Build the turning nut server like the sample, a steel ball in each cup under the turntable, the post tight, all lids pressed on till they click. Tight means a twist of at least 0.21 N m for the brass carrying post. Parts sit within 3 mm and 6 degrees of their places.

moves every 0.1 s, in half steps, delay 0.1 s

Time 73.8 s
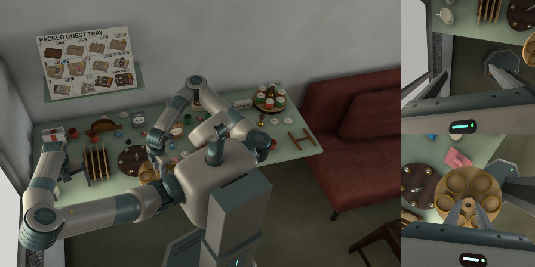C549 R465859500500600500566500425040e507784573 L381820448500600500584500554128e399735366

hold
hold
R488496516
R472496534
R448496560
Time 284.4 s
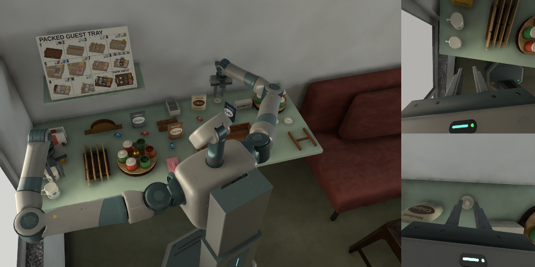C549 R543877662497598517598500518034e605807590 L357832474500600500584500554030e370782391

R496544504
R500544502
R502532500
R502518498
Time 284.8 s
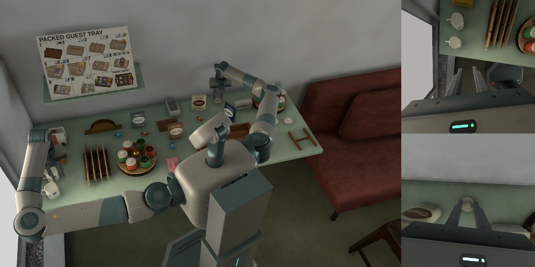C549 R542883663497598517598500517034e603809590 L357832474500600500584500554030e370782391

hold
hold
hold
R502500498500500500474
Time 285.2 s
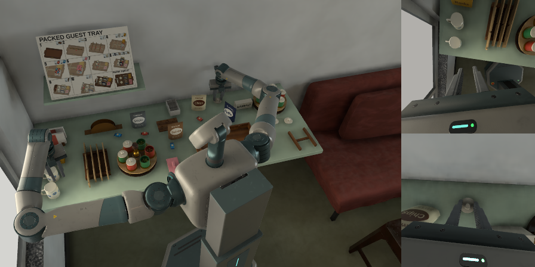C549 R542886663497598517598500518034e603811589 L357832474500600501584500554030e370782391

hold
hold
hold
hold
hold
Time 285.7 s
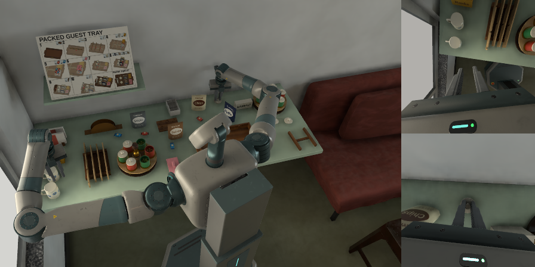C549 R542886663497598518598500518016e603811589 L357832474500600501584500554030e370782391

R502476496
R502452490
R500418470
R498402444 L502498498
R490402414
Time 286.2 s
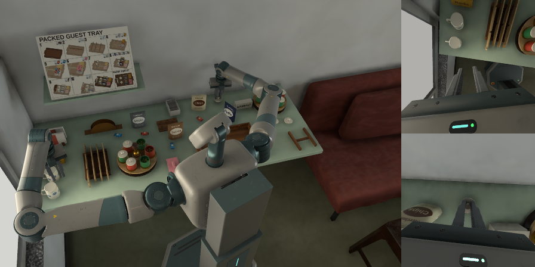C549 R542880661497598518598500517015e605808589 L357832474500600500584500554030e370782391

R477412394
R459428382
R447440378
R437452376
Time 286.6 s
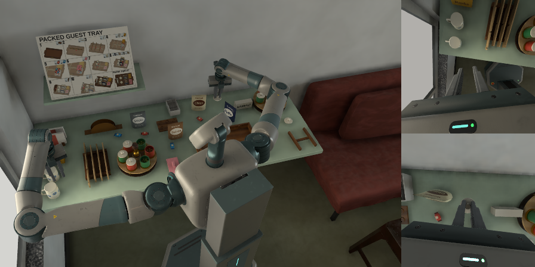C549 R539865646497598519598500517015e612802587 L357832473500600501584500554030e370782391

R431460376
R425468376
R419472378
R415476380e430490522
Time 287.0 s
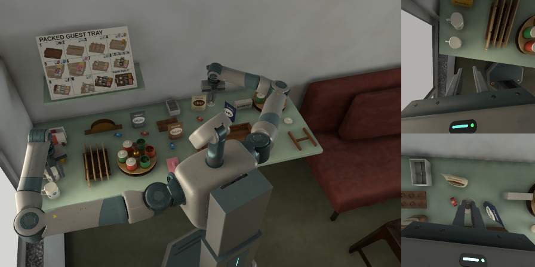C549 R527858626497598518598500517015e610801588 L357832474500600500584500554030e370782391

R411478382e424494522
R411480382e412494522
R409484382
R409486384
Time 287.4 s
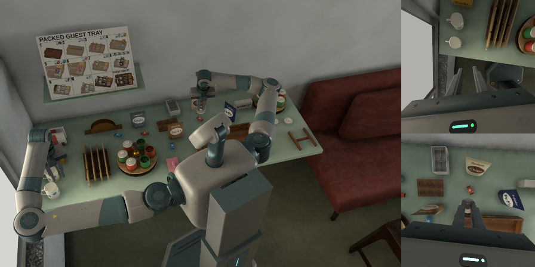C549 R511854604497598518598500517015e594800593 L357832474500600500584500554030e370782391

R407488389
R405490391e378478511
R405492391e378470507
R405492391e370468499
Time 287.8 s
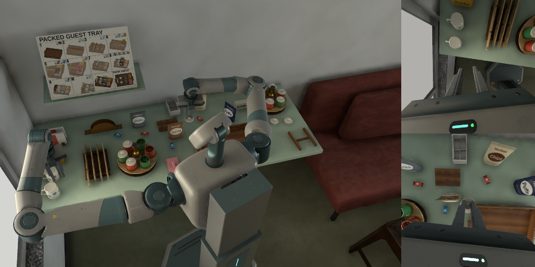C549 R496852588497598518598499517015e580799595 L357832474500600500584500554030e370782391

R405494391e370460493
R405494393e366464485
R403496393e362474475
R403498393e364490467
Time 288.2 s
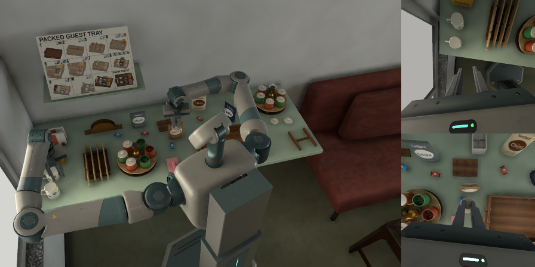C549 R480851570498598518598499517015e557792595 L357832474500600500584500554030e370782391

R401498395
R401498395e364478449
R401498395e370466443
R401500397e376468437
